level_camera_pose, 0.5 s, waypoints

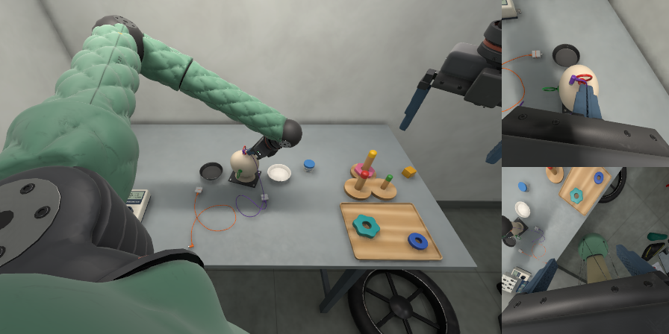R 304 239 289, 0 100 0, 76 0 -65, 110. L -4 623 671, -56 73 39, 55 -3 83, 1. Camera 776, 0 73 69, 100 0 0
R576560322500600500576500435110 L499656418444573539555497583001

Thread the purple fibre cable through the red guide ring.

L498656418449577538555496583000
